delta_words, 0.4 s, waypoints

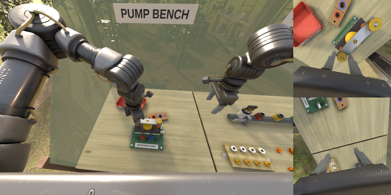R 322 393 284, 0 100 0, 12 0 99, 74. L -52 454 239, 0 100 0, 41 0 -91, 39. Base. Head 0 50. Camera 649, 0 77 64, 100 0 0

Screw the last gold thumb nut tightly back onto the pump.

R right 0 tipaway 0 L right 0 close 39 B500500500
